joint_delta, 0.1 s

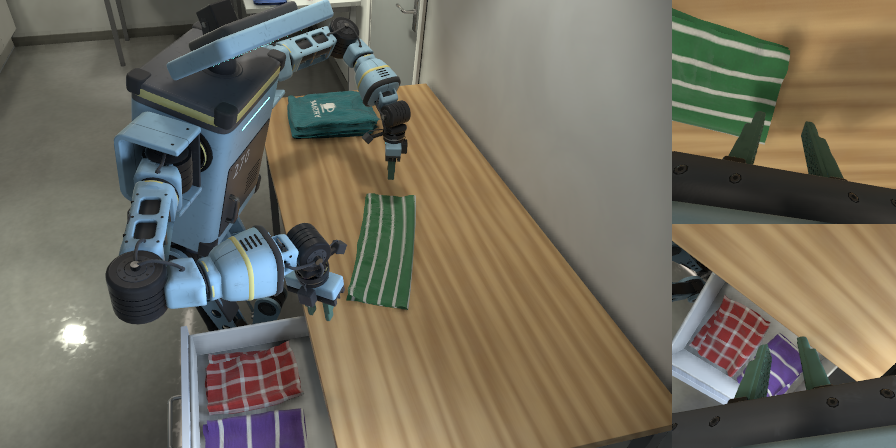R joints 96 74 -88 121 87 -78 -34, 393 -337 981, 7 12 -99, 98 -18 5, 31. L joints 112 67 -126 108 -97 62 56, 403 387 875, 0 0 -100, -22 97 0, 43. Torso joints 487. Base. Camera 646 -1099 1893, -21 74 -64, 96 28 0

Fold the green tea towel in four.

R500495500497500498501500 L498499500496502498496500 B494497478
